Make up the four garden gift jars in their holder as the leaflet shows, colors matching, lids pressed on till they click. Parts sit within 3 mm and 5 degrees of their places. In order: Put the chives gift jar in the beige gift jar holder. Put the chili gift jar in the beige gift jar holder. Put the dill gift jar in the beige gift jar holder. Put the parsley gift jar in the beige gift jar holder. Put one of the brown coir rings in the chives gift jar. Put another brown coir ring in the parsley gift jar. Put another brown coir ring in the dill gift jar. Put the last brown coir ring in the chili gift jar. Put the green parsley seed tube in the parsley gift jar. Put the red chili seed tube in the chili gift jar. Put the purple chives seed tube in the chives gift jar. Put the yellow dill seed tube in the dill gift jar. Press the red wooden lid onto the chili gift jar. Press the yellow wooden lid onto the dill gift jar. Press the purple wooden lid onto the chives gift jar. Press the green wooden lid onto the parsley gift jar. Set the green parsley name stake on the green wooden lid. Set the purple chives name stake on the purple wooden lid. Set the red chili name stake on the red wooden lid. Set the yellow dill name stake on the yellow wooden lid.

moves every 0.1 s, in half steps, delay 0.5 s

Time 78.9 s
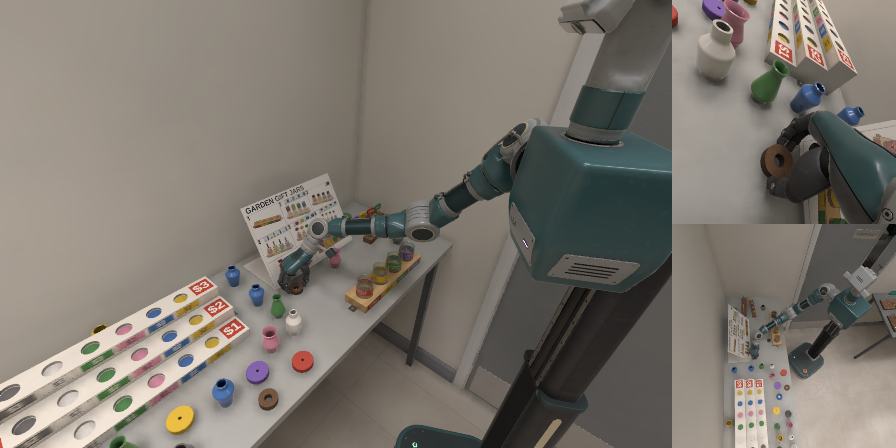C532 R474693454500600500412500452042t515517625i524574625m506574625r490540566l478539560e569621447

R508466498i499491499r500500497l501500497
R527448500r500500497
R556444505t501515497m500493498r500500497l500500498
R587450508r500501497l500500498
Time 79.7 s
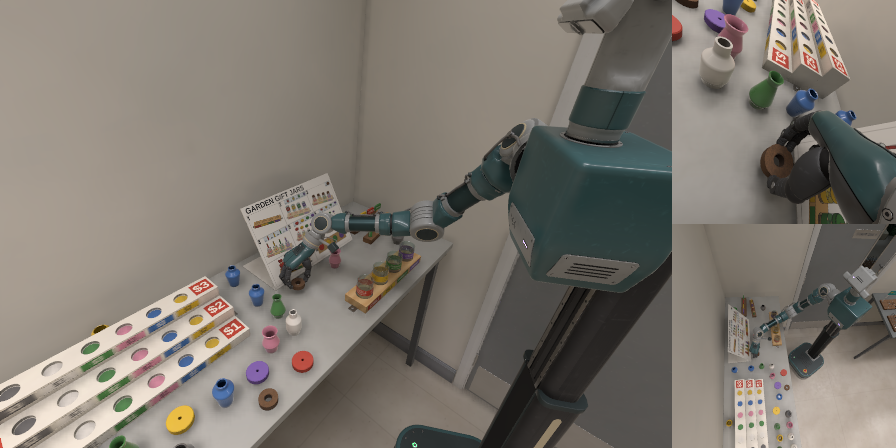C532 R477686454500600500412500452039t515519624i524573625m507572625r490540560l479539555e573622449

R616460513r499501499l500501499e611482525
R615460512e609476520
R617462511e610468517
R615462512r500502499l500501499e609460513
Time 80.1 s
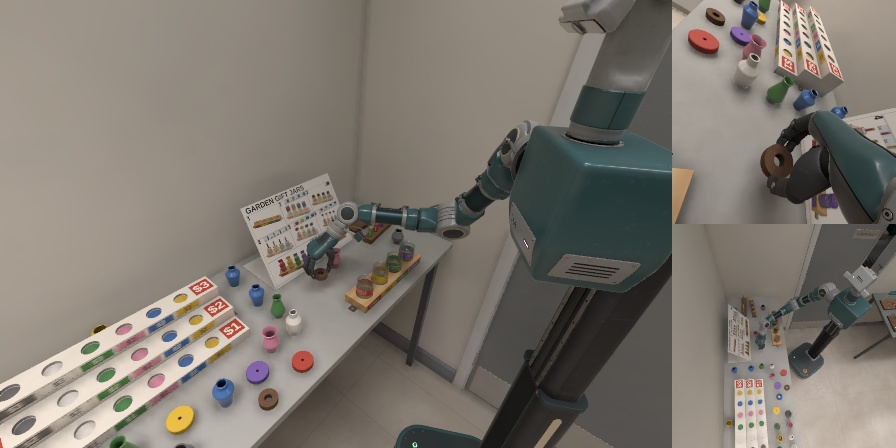C532 R497678457499600500412500452039t515519624i524574626m507573625r490541557l479540552e595625456

R615462512e609456505
R600474510
R578496509
R548516506
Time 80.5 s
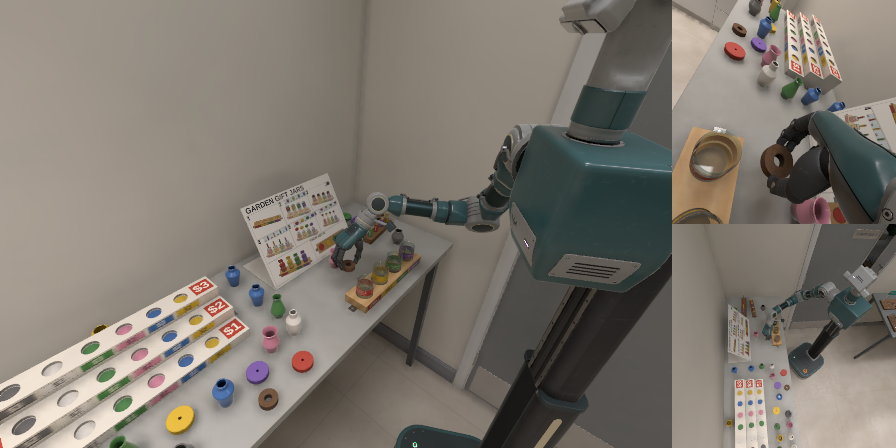C532 R520670459499600500412499452039t515519624i524574626m507573625r490542556l478541551e618622461

R522530503
R506526500
R501516497
hold
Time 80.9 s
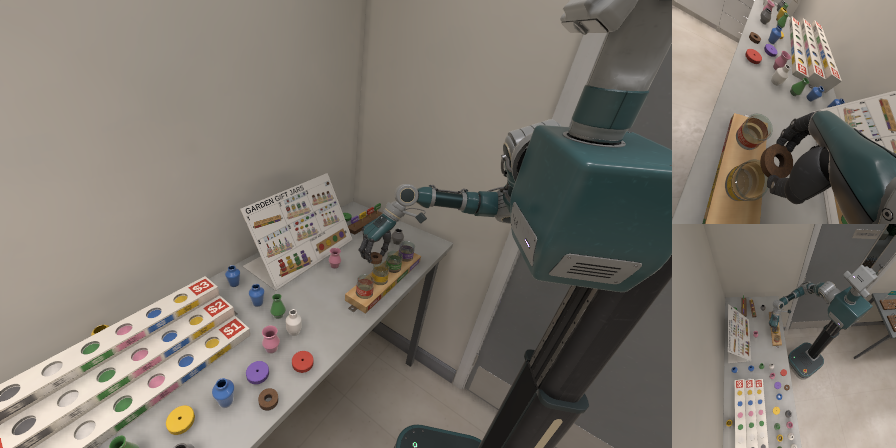C532 R541663461499600500413499452039t515519624i524573626m507573625r490543556l478542551e639614462

hold
R499498498
hold
hold
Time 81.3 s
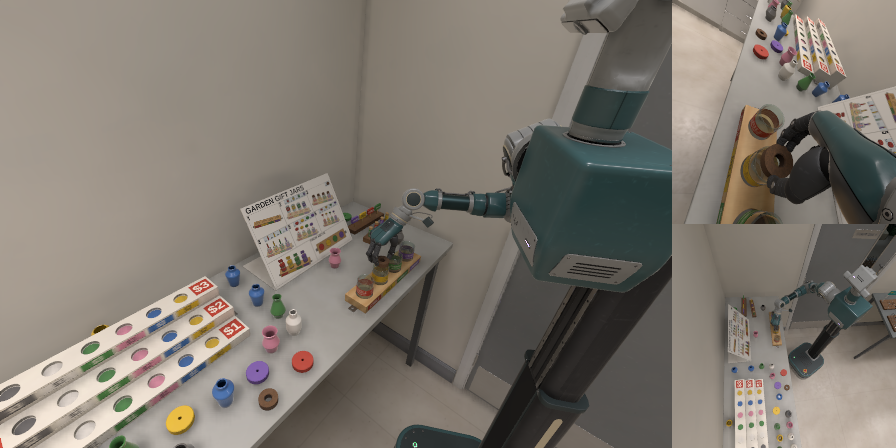C532 R546668462500600500413500452039t515519624i524573626m507573625r490543556l478542551e645613460

hold
R499500498
hold
hold
hold
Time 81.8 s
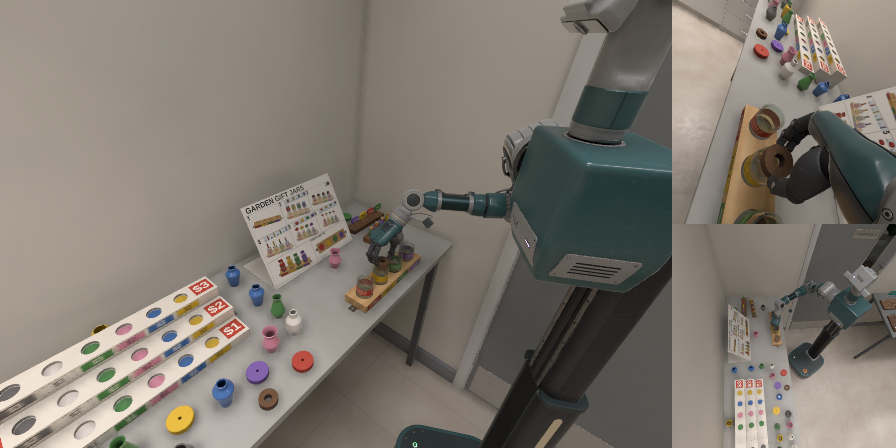C532 R546669462500600500413500452039t515519624i524573626m507573625r490543556l478542551e645613459

R499506498498500501500
R499512498496500499500
R499514498
R500512500
R501508497
R501506497
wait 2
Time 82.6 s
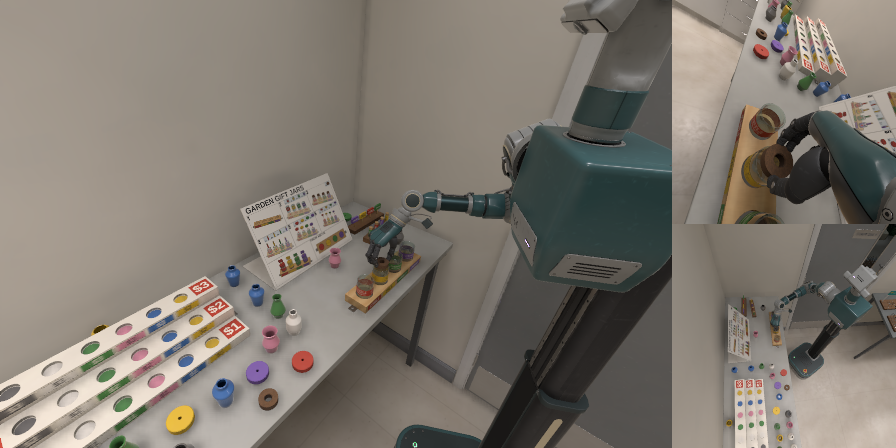C532 R545670462500600498413499452039t515519624i524573626m507573625r490543556l478542551e644614459

hold
Rt501507499i500496499m500497499
Rt500499500i500499500m500499500
Ri500501500m500501500
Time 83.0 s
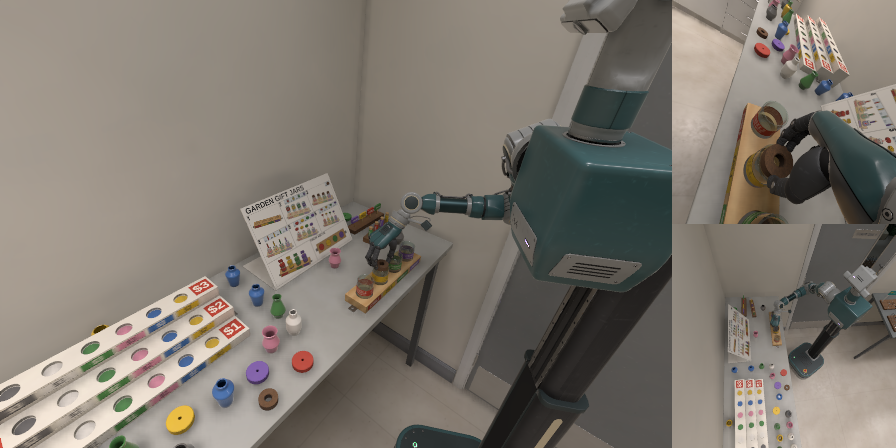C532 R545672462500600498413499452039t515519624i524573626m507573625r490543556l478542551e644614459

Rt500499500i500502500m500502500
Rt500499500i500503500m500503500
Rt500498500i500503500m500503500
Rt500495500i500505500m500506500r500498504l500499503
Rt500497500r500499503
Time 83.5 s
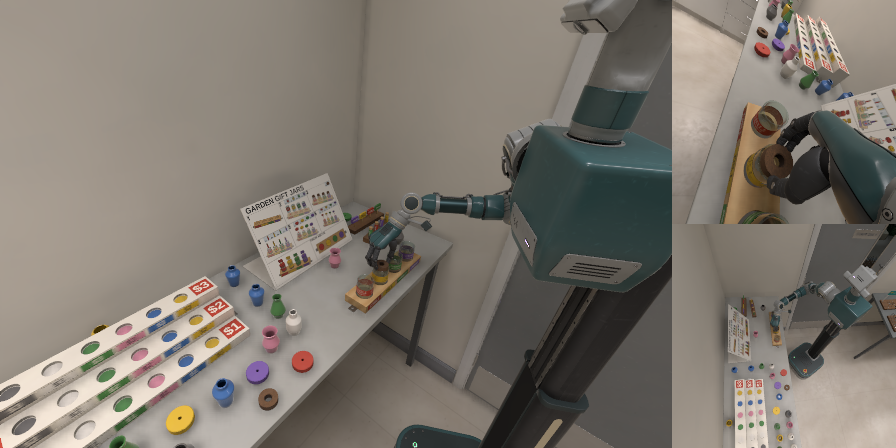C532 R545672462500600498413499452041t515517624i524574625m507573625r490543556l478542551e644614459

Rr500498507l501498506
Rr500499504l501499503
R499488496r500500504l500500503
R495470491r500500502l500500502
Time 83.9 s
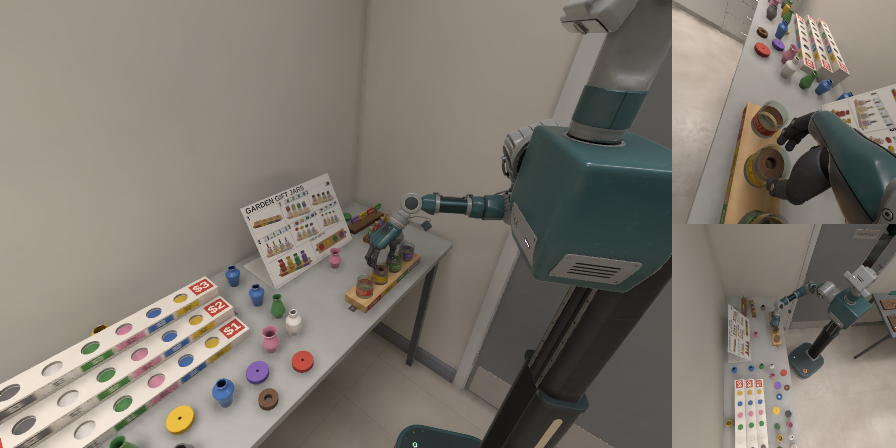C532 R545672462500600498413499452046t515516624i524577626m507576625r490543556l478542551e644614459

R484462476r500500502
R469472455r500500502
R451488432r500500502l501500501
R437500415r500499501e449542479
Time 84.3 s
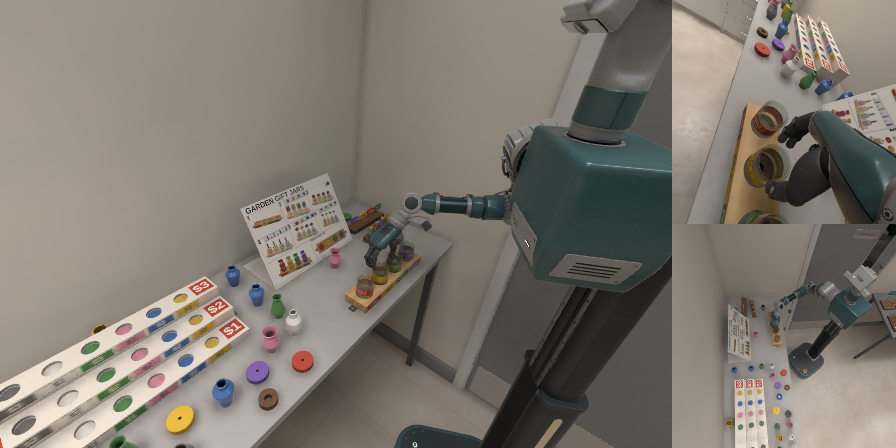C532 R545672462500600498413499452053t514513624i524581626m507581625r490541562l478540556e644614459

R432506406r500499501e439550467
R432508404l500499501
R432508404
R432508404501500502500
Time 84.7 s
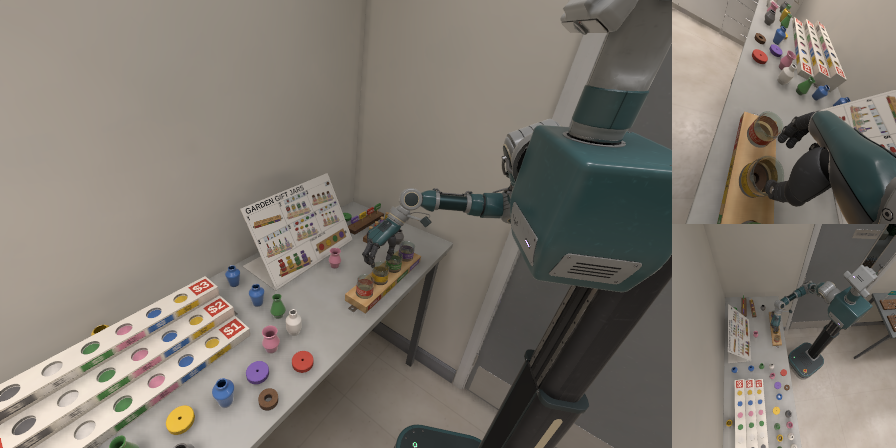C532 R542666458500600498413499452053t514513624i524581626m507581625r490541564l478540558e642614460

R432508404
R432508404e427540442
R432508404e425536436
R432508404
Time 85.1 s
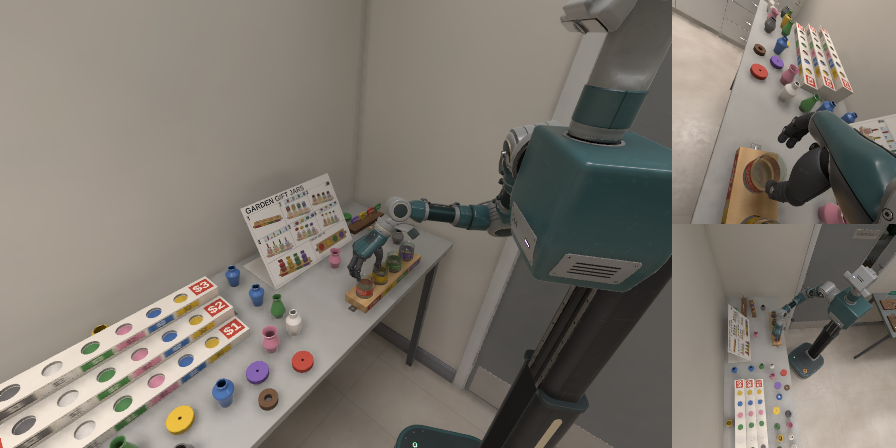C532 R529667441500600498413499451053t514513624i524581626m507581625r490540566l479540559e630623455

R432508404502500499500
R432508404
R434508404e425504450
R434508404e421492477
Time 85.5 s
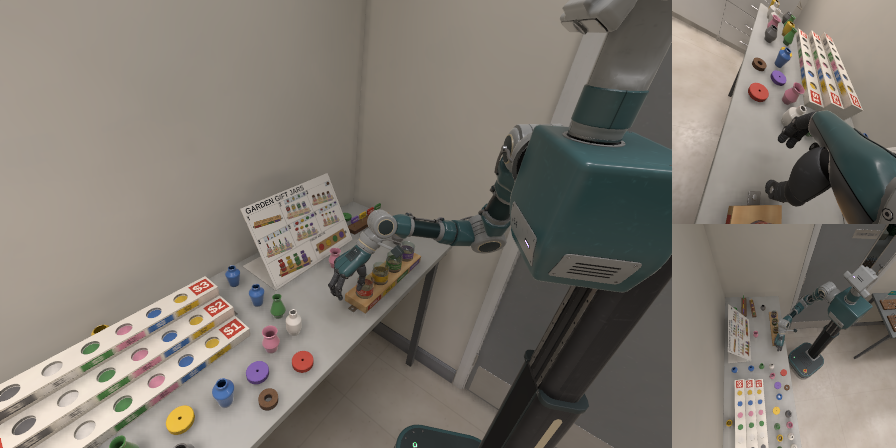C532 R515669422500600498413499451053t514513624i524581626m507581625r490540566l478539559e615632445

R434508404e411480497
R432508404501500502500e404472501
R432508404e400466494
R432508404e405468474
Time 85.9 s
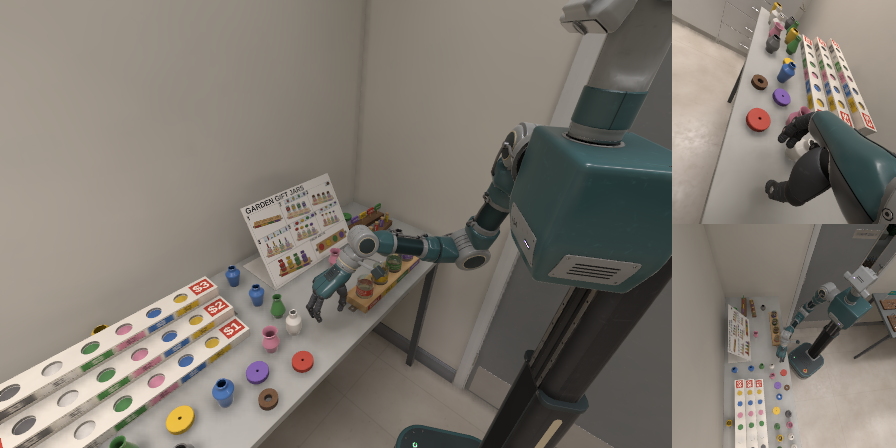C532 R501672403501600499413500451053t514513624i524581626m507581625r490540566l478539559e599636433

R434508406e417472445
R436510405e427472423
R447518418e441472427
R463534443501500502500e453472452
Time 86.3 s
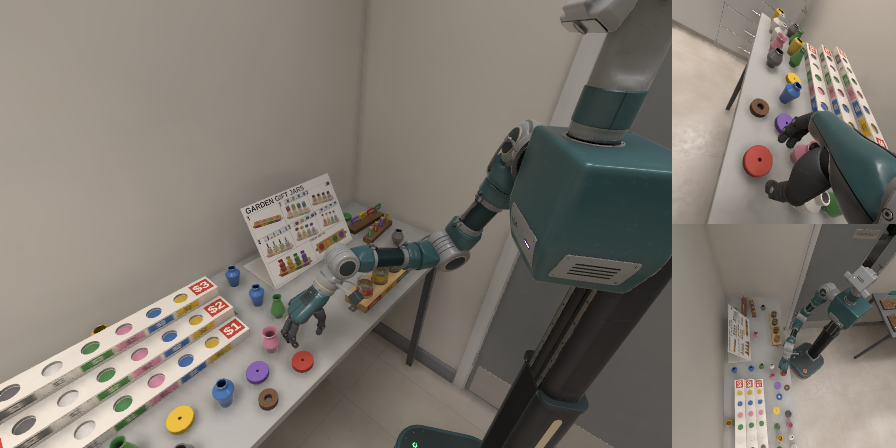C532 R487674384501600500413501451053t514513624i524581626m507581625r490540566l478539559e581633429

R480544471e465476482
R493540490e475482502
R499528498e485490507
hold
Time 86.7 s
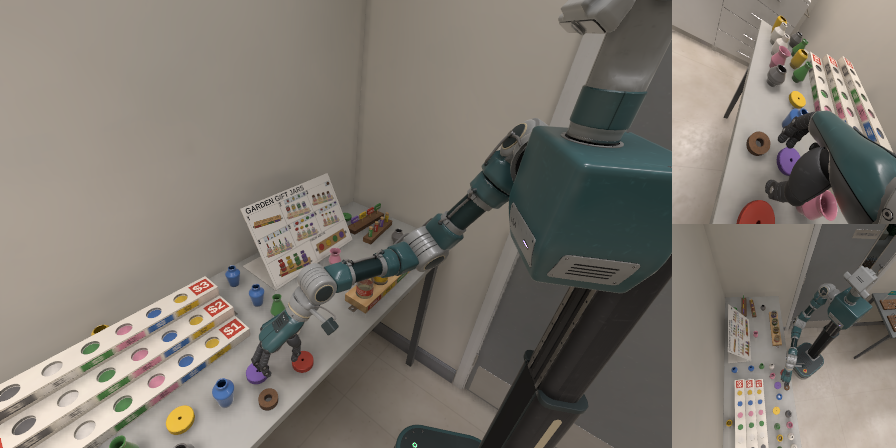C532 R473676366501600500413501451053t514513624i524581626m507581625r490540566l478539559e564627420

hold
hold
hold
hold
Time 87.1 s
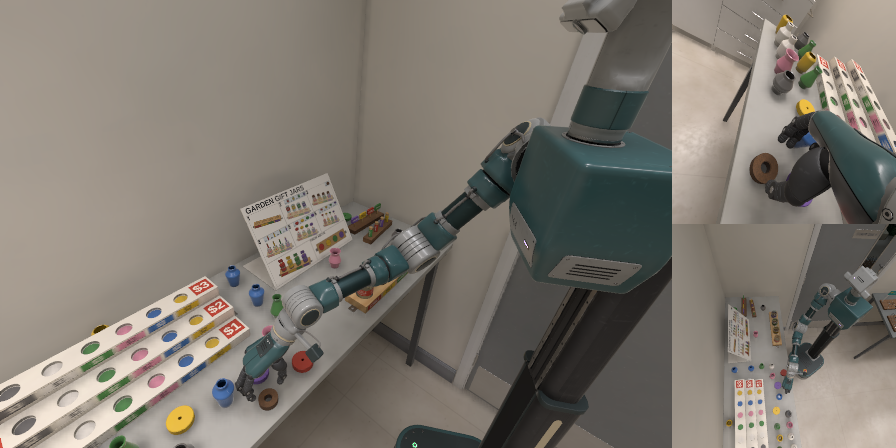C532 R467683358500600501413501451053t514513624i524581626m507581625r490540566l478539559e556622414

R504500499
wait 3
R503520501e492494501
R501542504e485488500
R501548504e481484500
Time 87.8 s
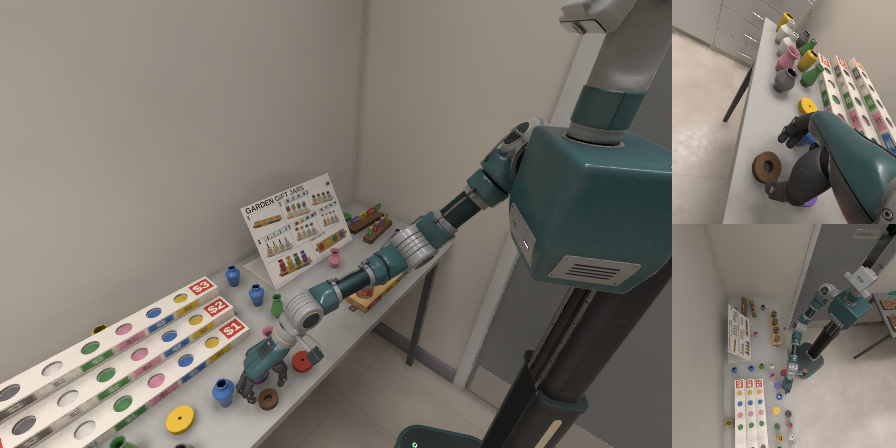C532 R467685358500600500413500451053t514513624i524581626m507581625r490540566l478539559e556622415

R502536499e482486497
R501518497500500500500e489490497
hold
hold
hold
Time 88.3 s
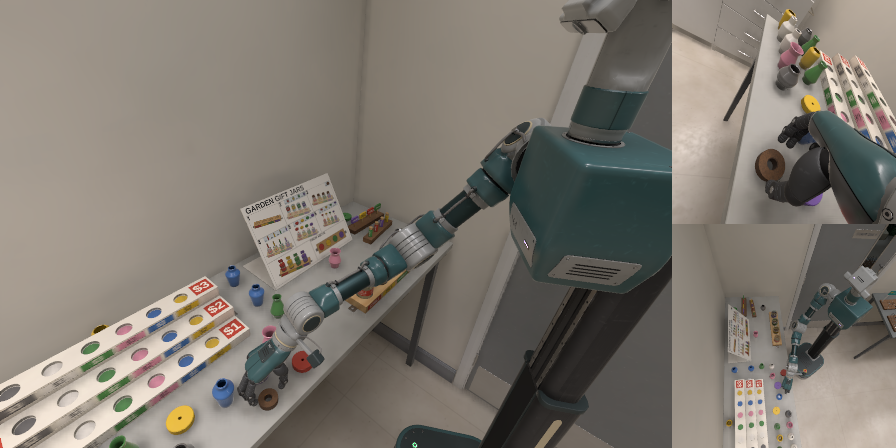C532 R467689358500600500413500451053t514513624i524581626m507581625r490540566l478539559e555621415

hold
Rt501505500i500495500m500495500
hold
Rt500505500i500495500m500495500
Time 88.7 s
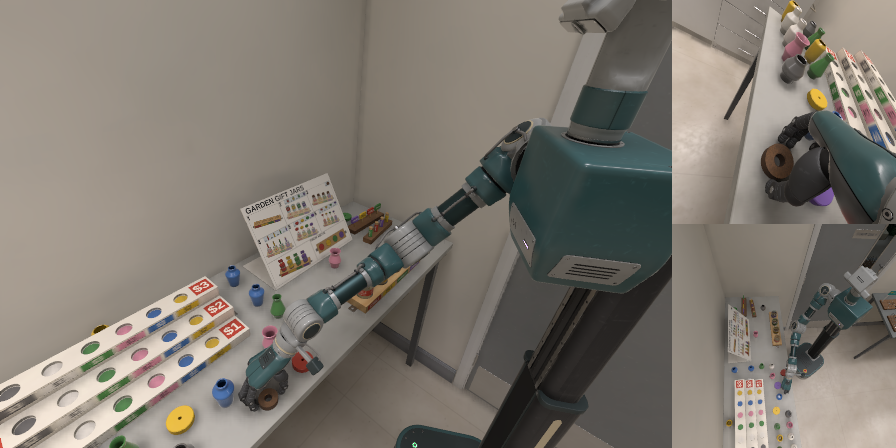C532 R467694359500600500413500451053t514513624i524581626m507581625r490540566l478539559e552619415

Rt500504500i500495500m500495500
Rt500504500i500494500m500495500
Rt500501500i500499500m499500500
Rt500507499i499498499m500499499r500500499l500500499
Rt501513498i499496499m500496499r500500497l501500497
Rt501515497i499493498m500494498
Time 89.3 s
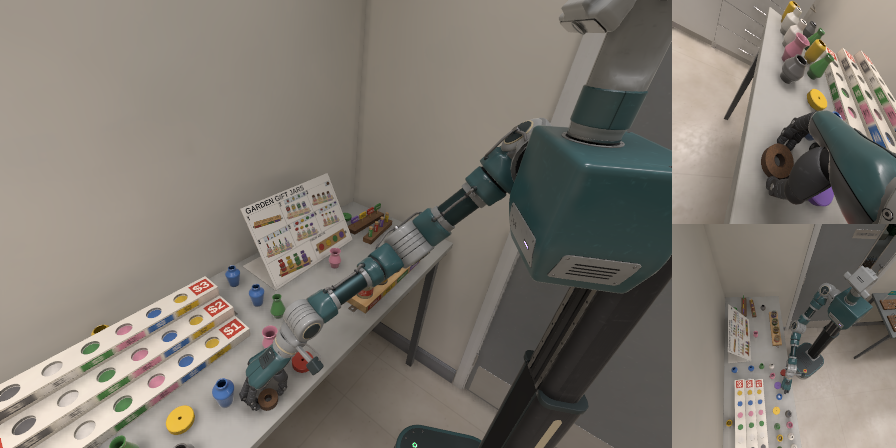C532 R467694359500600500413500451044t515517624i524576626m507576625r490540566l478539559e552619415

Ri499493499r500500497l501501497
R504488501t501514498i499491499m500492498r500500497l501501497
R505466503500502500500r500500497
R516452518500506500500r500500497l500500498
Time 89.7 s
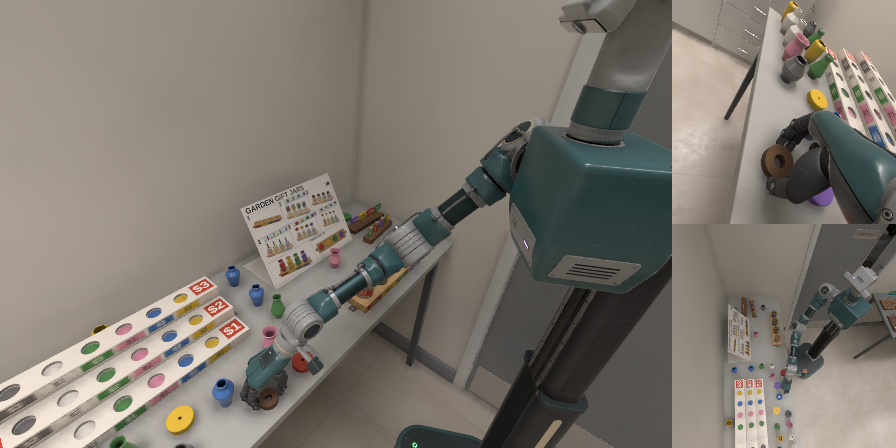C532 R467694359500600500413500451042t515517625i524574626m506575625r490540566l478539559e552619415

R532452542500512500500
R553462567500520500500t501516497i499493499r500501497l500500498
R562468583500524500500
R568472589499526498500
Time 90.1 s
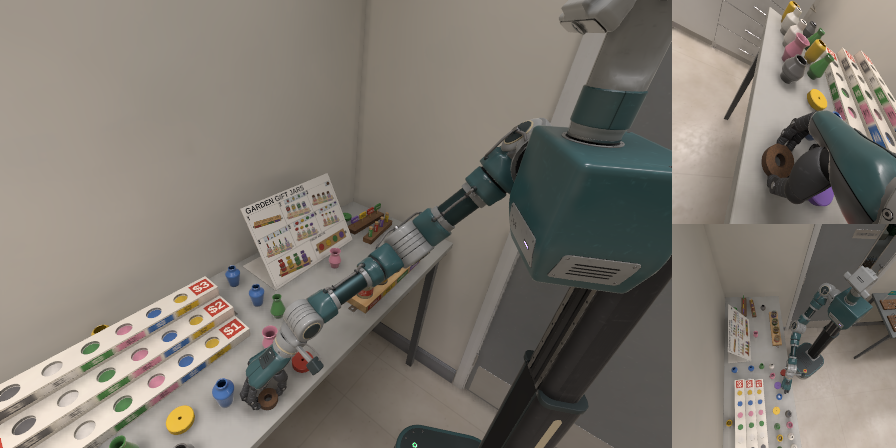C532 R467693359500600500413500451040t515519624i524574625m506574625r490540562l479540555e553619415

R570474593499526498500t501515497r500501498l500501499e572514580
R572474593502528499500e575508577
R572476593502528499500
R571474591501528497500r499502499l500501499
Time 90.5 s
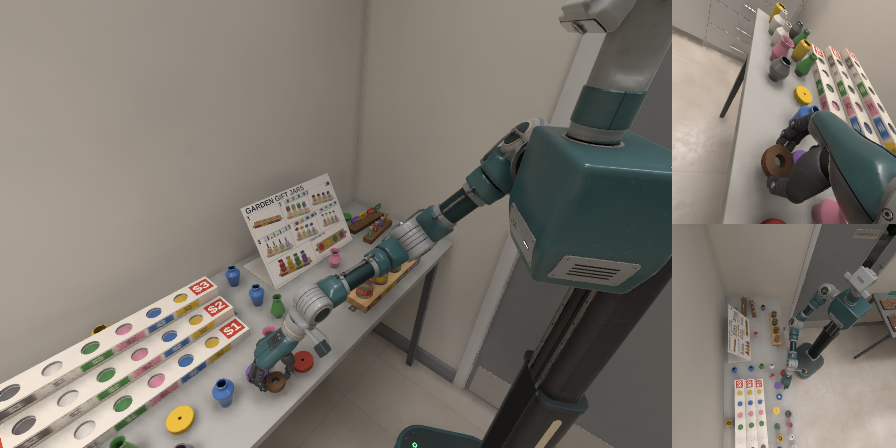C532 R472684366500600500409500458040t515518625i524573626m507574625r490540559l479540553e559623426

R571476591499528498500
R570474593499528498500
R572476593502526499500
R570474593502526499500e575468562
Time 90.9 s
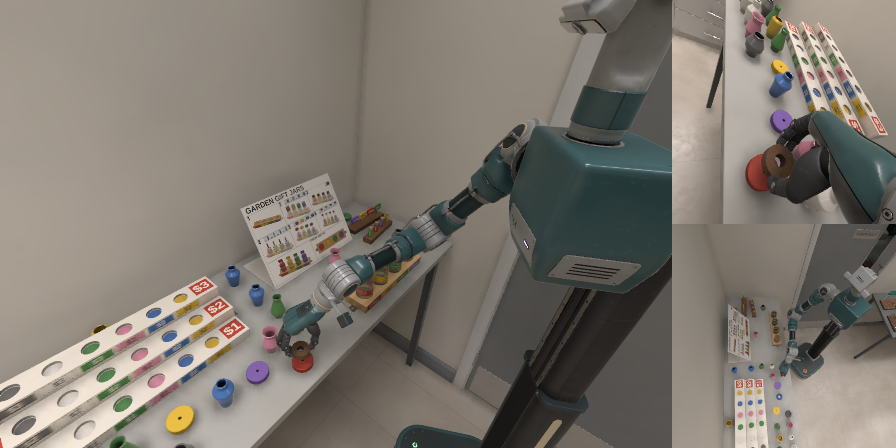C532 R486679385500600500403500476040t515519624i524573626m507574625r490541557l479541551e575626442

R571476591501528497500e575460562
R569474591499528498500
R571474591500526500500
R571474591500526500500
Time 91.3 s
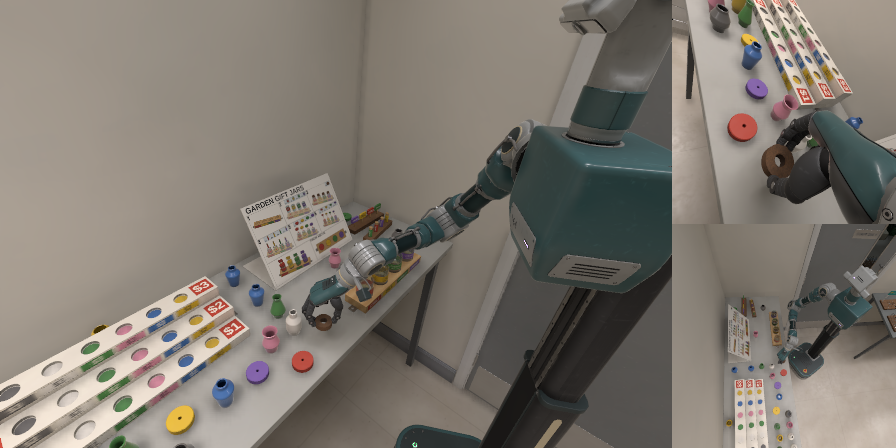C532 R500673403500600499400500495040t515519624i524573626m507574625r490543556l478542551e591625455

R570476589502526499500
R560486577501524497500
R546504559501518497500
R528522535500512500500
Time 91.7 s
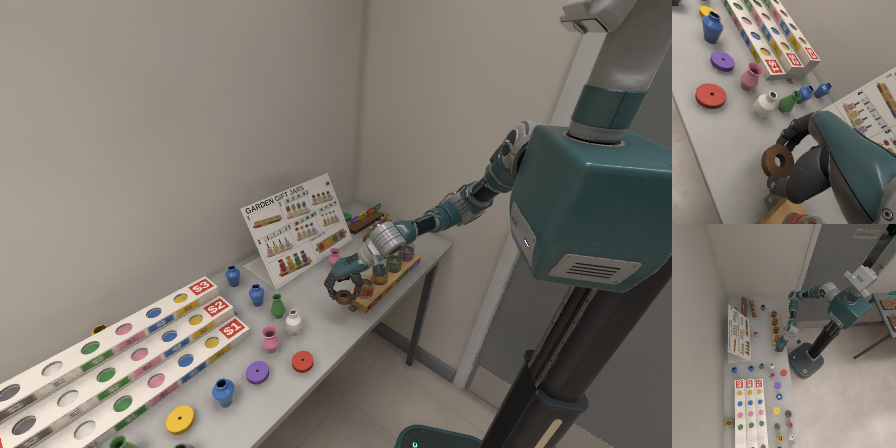C532 R514668422500600500401500514040t515519624i524573626m507574625r490543556l478542551e607618467

R513532515e514492504
R505526503502502499500
R502514499
hold
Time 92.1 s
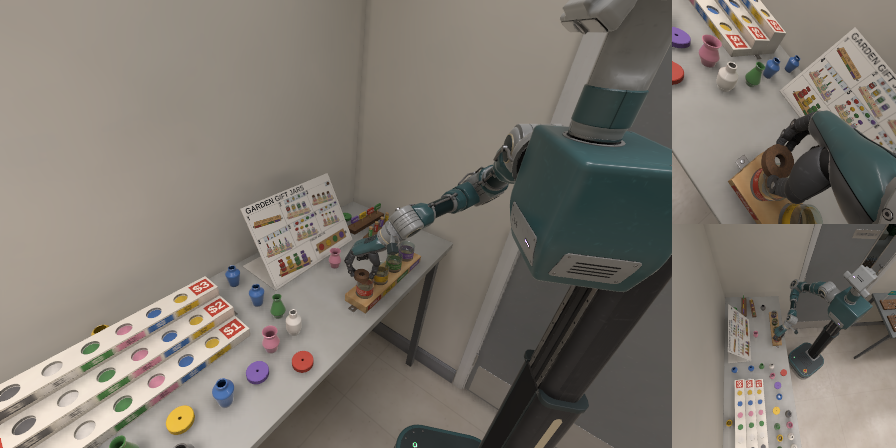C532 R528663440500600500405500531040t515519624i524573626m507574625r490543556l478542551e621605477

hold
hold
hold
hold
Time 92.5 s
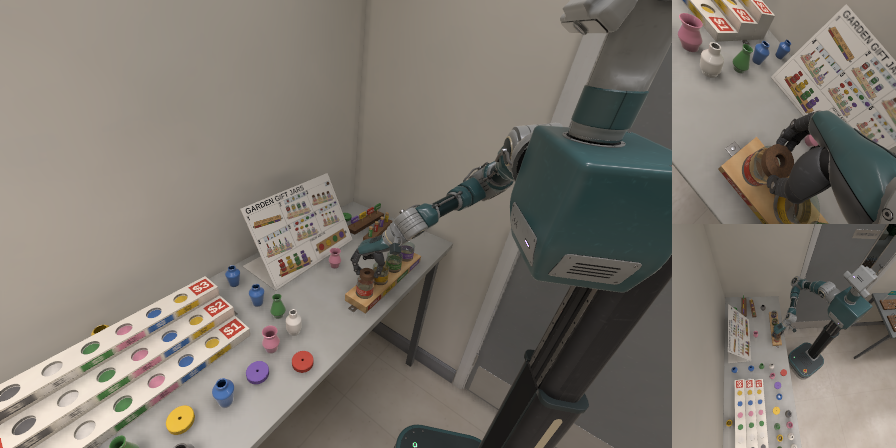C532 R532668445500600500407500536040t515519624i524573626m507574625r490543556l478542551e625603478

R501500496
hold
hold
R499498498
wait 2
R501506497499500503500
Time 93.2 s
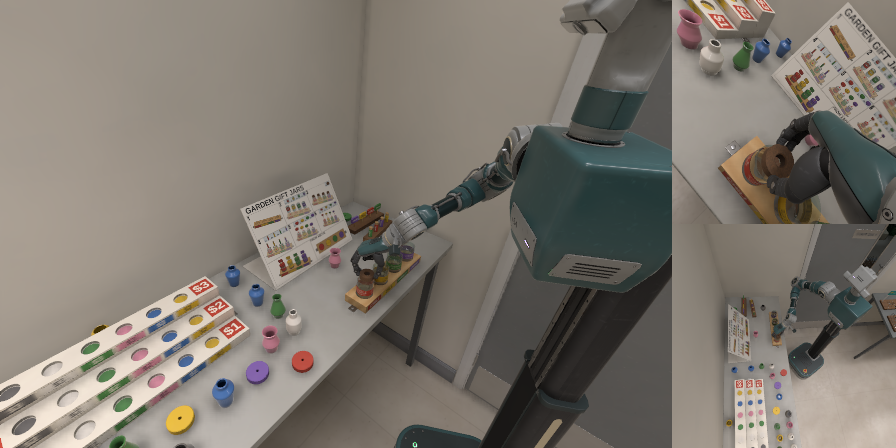C532 R532669445500600500407500536040t515519624i524573626m507574625r490543556l478542551e625603478

R500512500497500505500
R502514499
R501512497
R501508496
R499506498
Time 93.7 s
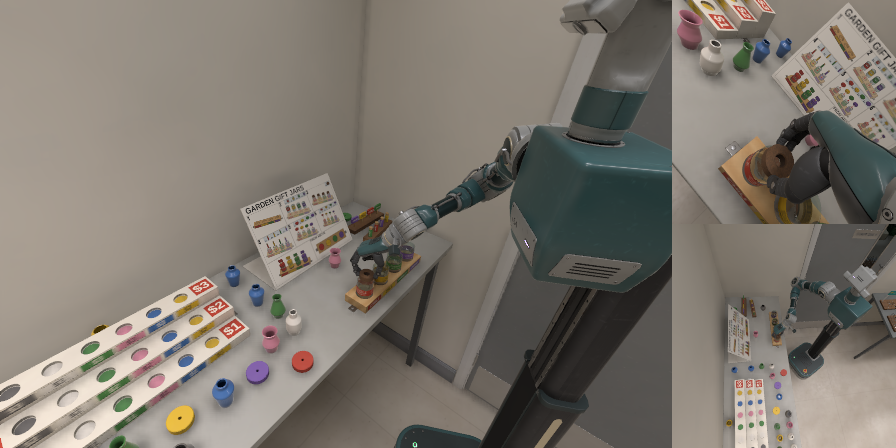C532 R532669445501600500407500536040t515519624i524573626m507574625r490543556l478542551e624604478

hold
hold
hold
Rt501508499i500496499m500497499
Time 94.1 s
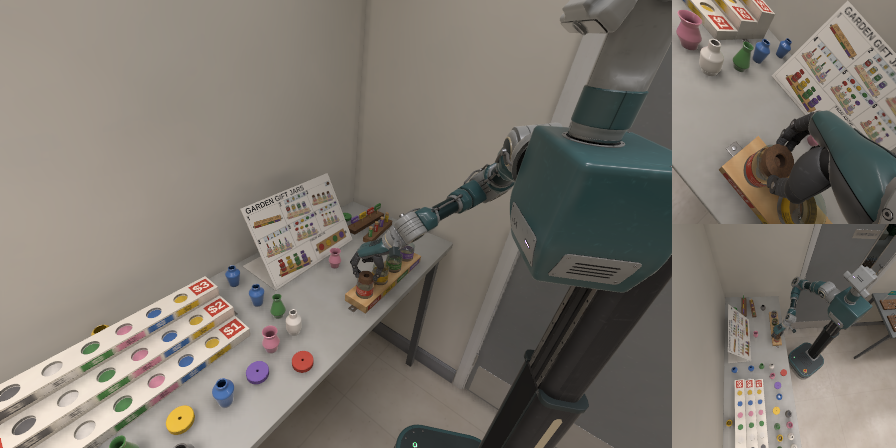C532 R531671445498600499407499536040t515519624i524573626m507574625r490543556l478542551e626604477

Rt500501500i500499500m500499500
Rt500499500i500501500m500501500
R501500497t500499500i500502500m500502500
Rt500498500i500503500m500502500
Rt500497500i500503500m500503500
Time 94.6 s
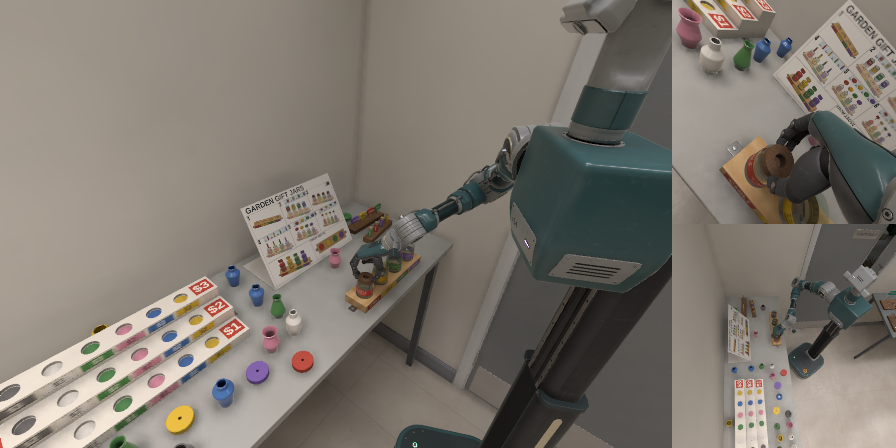C532 R531672445498600499407499536040t515519624i524573626m507574625r490543556l478542551e625605477

Rt500495500i500506500m500505500r500498504l500499503
Rt500497500i500504500m500504500r500499504
Rr500498507l501498506
Rr500500504l501499503
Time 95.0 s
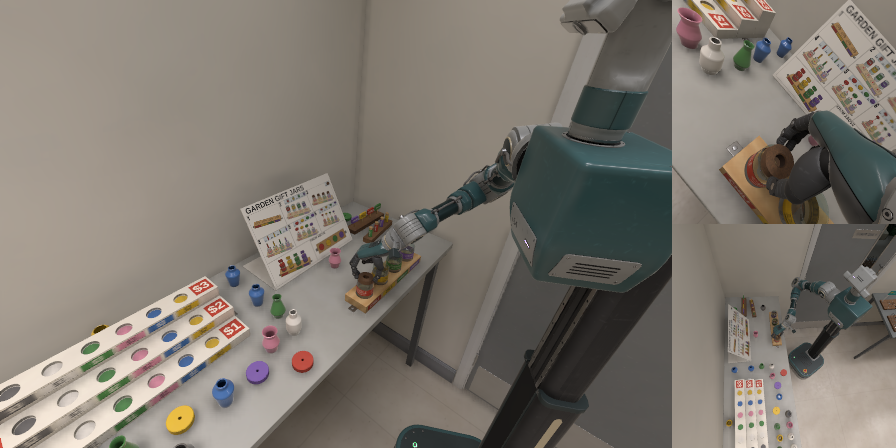C532 R531672445498600499407499536044t515517625i524575626m507576625r490543556l478542551e625605477

R502488499r500500503
R503468503r500500502l500500502
R504464505r500500502
R503478501r500500502
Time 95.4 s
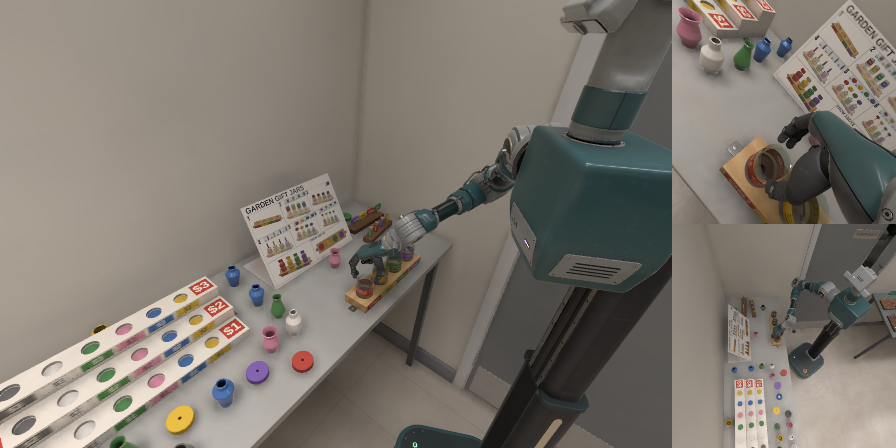C532 R531672445498600499407499536053t515513625i524581626m507581625r490542559l478541553e626605477

Rl500500502
Rr500499501
Rr500499501l501500501
R501498504t500503500i500497500m500497500
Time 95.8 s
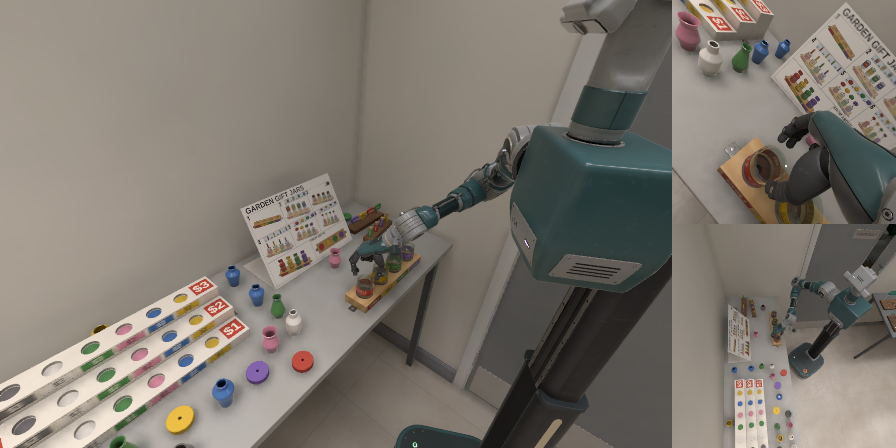C532 R531669446498600499407499536053t515512625i524581626m507581625r490541564l478539557e626603478

R505490528t500509500i500492500m500492500
R509484556t500512500i500487500m500488500
R512488572t500511500i500488500m500488500
R514494571t500504500m500495500
R511498555t500504500m500496500
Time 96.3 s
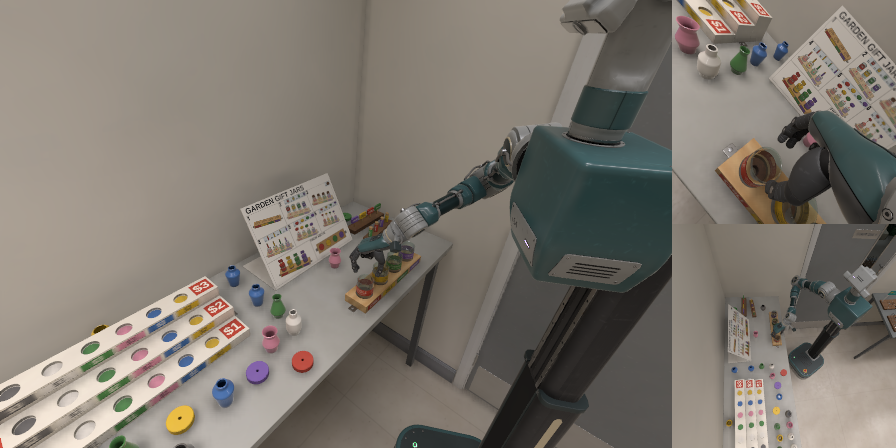C532 R532667446498600499407499536053t515512625i524581626m507581625r490540566l478539559e626602479

R505496536t500501499i500498499m500499499
R503498516t501506499i499496499m499496499r500500499l500500499
Rt500501500i500499500m500499500r500500501l500499500
Rt501506499i499498500m500498500r500500499l500500499
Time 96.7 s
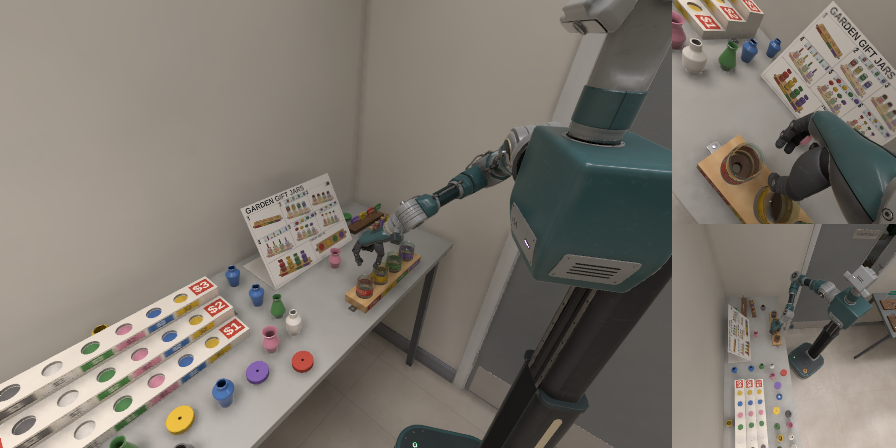C532 R533665456498600499407499536031t515523625i524569626m507569625r490540566l479539559e627592484

Rt500500501i500502500m500501500r500500501l500500501
Rm500501500
hold
Rt500499500e516524484
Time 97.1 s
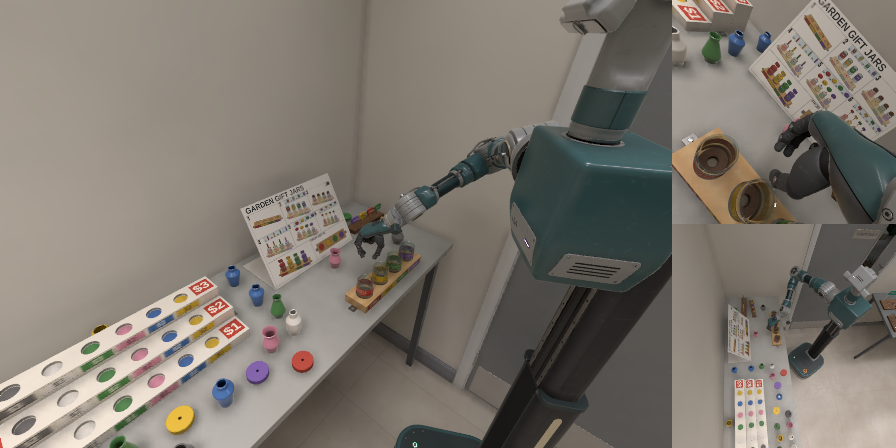C532 R534665465498600499407499536023t515527624i524564625m506565625r490540566l479539559e628584488

Re534548468
Re541562458
R502498499502500499500e537562452
Re534566447
Re531568440
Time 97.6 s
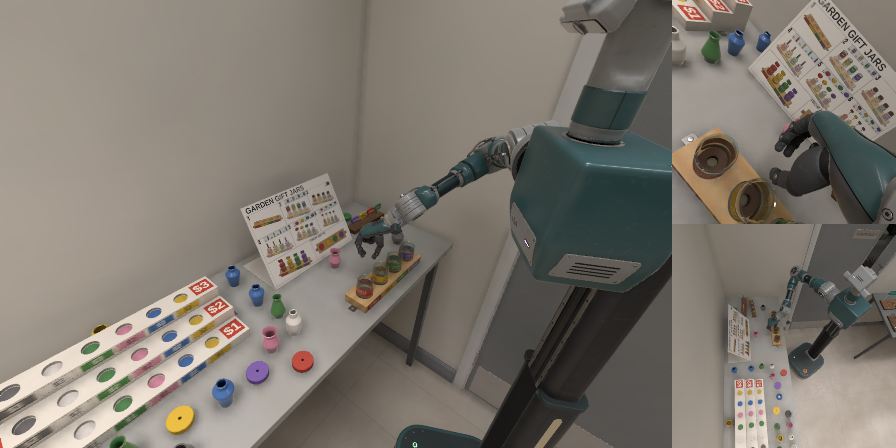C532 R534665465498600499407499536021t515529625i523565625m506565625r490540566l479539560e628584488

Re527570435
Re521568428
R499500498e515568424
Re508566420
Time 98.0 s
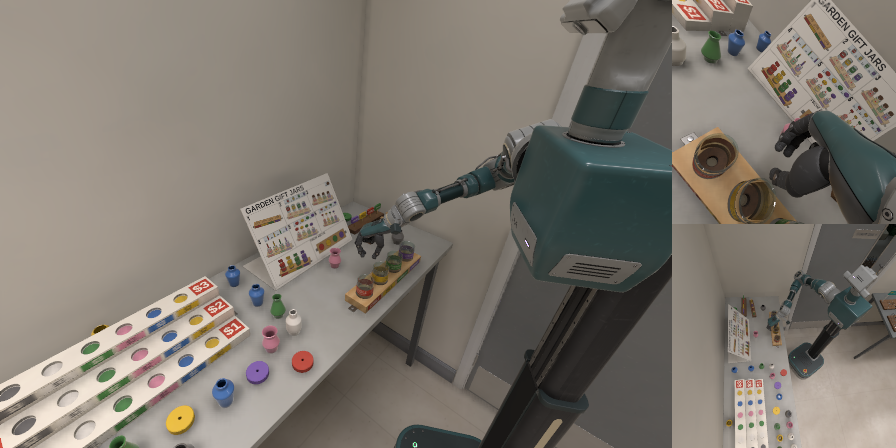C532 R534665465499600499407499536022t515528625i523565625m506565625r490540566l479539560e635595480

R500500500e500564416
Re497552425
hold
hold
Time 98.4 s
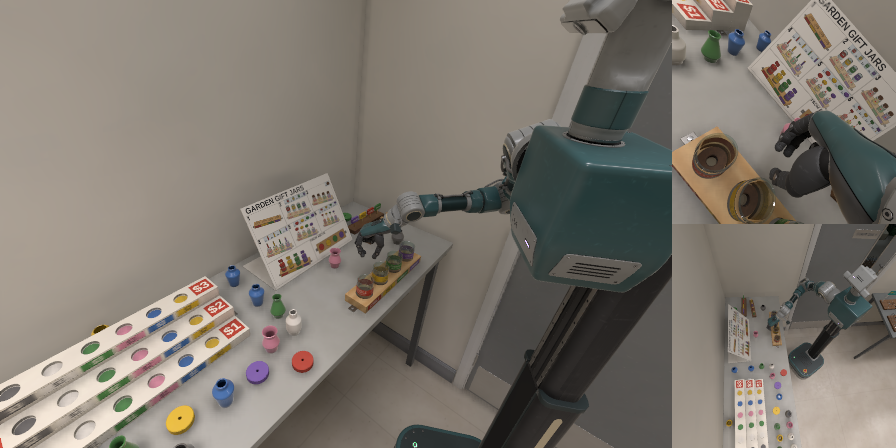C532 R534665465499600499407499536022t515528625i523565625m506565625r490540566l479539560e640609467

hold
hold
hold
R505498522
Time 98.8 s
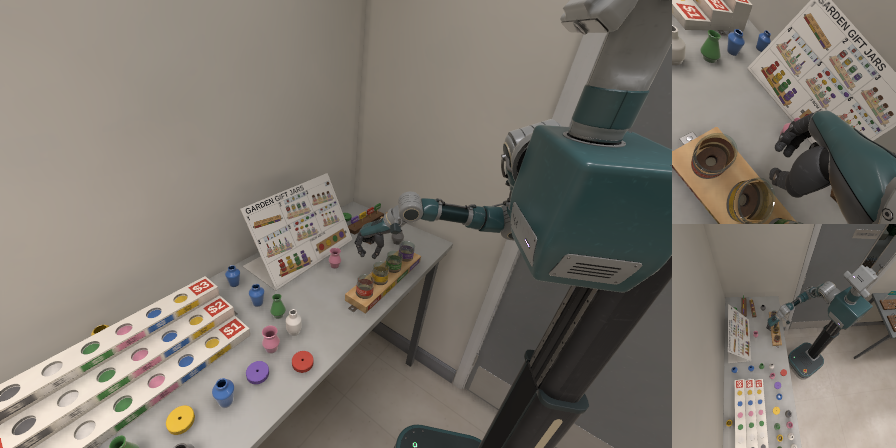C532 R534665465499600499407499536022t515528625i523565625m506565625r490540566l479539560e640622451

R510498549
R514496582
R515496598
R516496610
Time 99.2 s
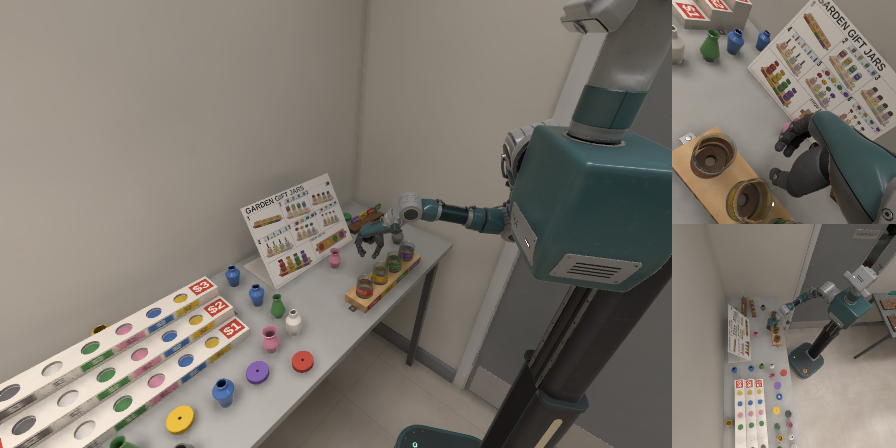C532 R534665465499600499407499536022t515528625i523565625m506565625r490540566l479539560e640623450

R517496612
R518496614502500499500e494464546
R518496614
R518496614
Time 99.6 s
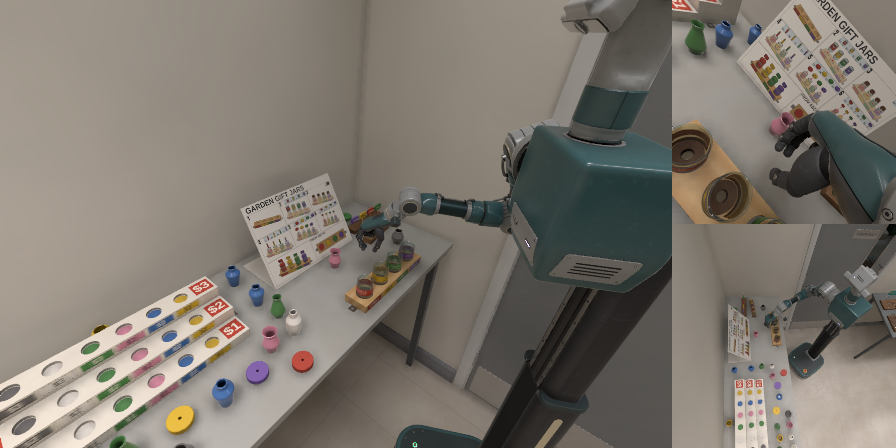C532 R536664476499600499407499536022t515528625i523565625m506565625r490540566l479539560e641619454

R517494612
R517496612502500499500
R516502604
R512518578
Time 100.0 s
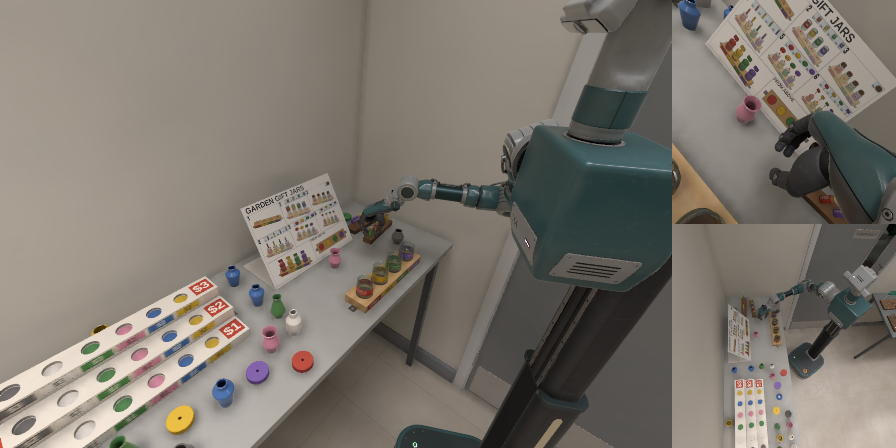C532 R540664500499600499407500536022t515528625i523565625m506565625r490540566l479539560e641611464

R509534548
R504538520
R504532505
R501518497
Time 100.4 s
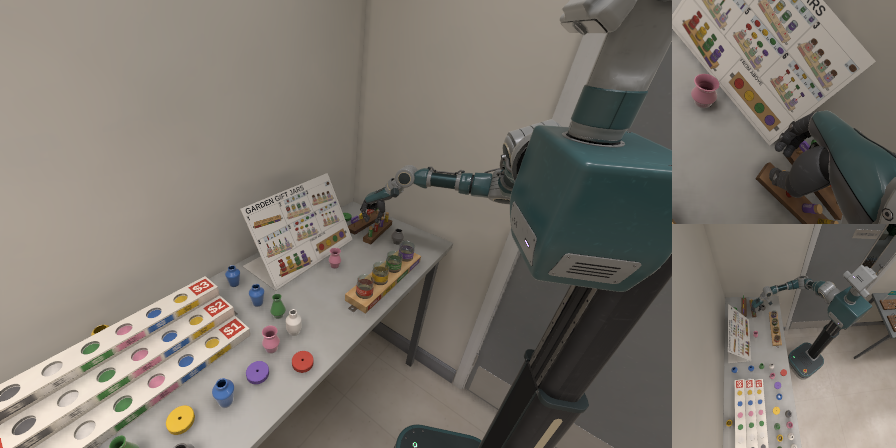C532 R543663523499600500407500536022t515528625i523565625m506565625r490540566l479539560e637604473

hold
hold
hold
hold
